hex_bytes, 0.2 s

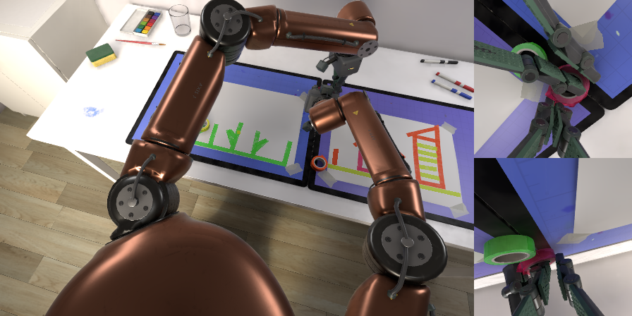R 293 640 577, 22 53 82, -97 0 26, 12. L 354 644 574, 19 98 0, -18 3 98, 1. Camera 1413, 0 90 43, 100 0 0

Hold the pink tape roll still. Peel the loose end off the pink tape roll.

8007FF800800800800FF78087EA8027E3815821FFF
